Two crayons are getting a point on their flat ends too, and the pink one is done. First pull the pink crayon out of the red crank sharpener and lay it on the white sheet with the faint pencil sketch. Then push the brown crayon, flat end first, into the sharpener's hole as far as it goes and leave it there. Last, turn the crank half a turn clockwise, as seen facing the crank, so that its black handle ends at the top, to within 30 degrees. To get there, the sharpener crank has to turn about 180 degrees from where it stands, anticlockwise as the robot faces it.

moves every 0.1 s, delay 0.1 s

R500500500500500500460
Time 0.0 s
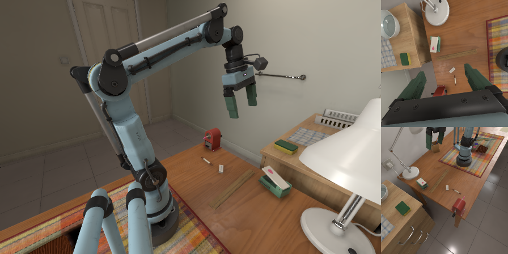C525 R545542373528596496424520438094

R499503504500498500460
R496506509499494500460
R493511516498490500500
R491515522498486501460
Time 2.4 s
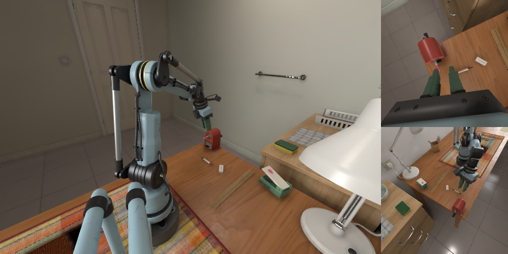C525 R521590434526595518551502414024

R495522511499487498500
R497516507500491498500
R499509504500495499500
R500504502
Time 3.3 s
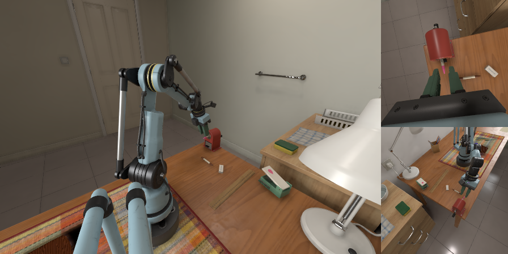C525 R520598438526594520561500421024

R505512506
R505512506
R504511506
R504509505
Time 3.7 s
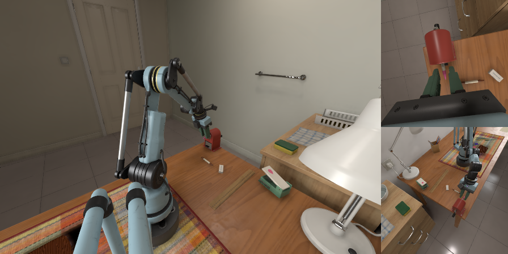C525 R522602440526594520562500421024

R502505503
hold
hold
R500500500500500500476
hold
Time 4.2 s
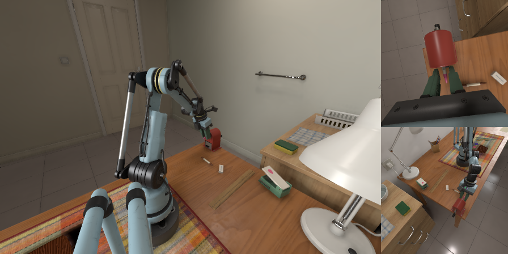C525 R523604441526594520562500421024

hold
hold
hold
hold
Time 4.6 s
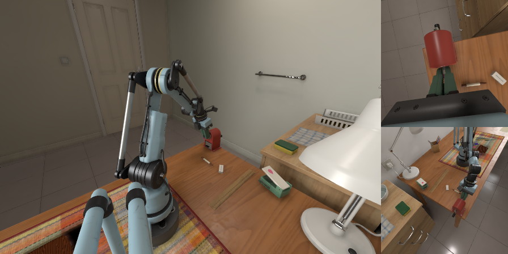C525 R523604441526594520562500421008

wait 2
R492500494
R485500488
R477500482
R474500480
R475500481
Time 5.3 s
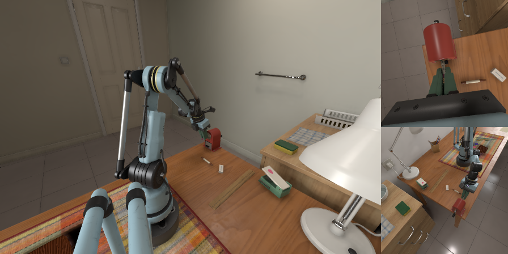C525 R517604436528593522562500421008

R479500484
R485500489
hold
hold
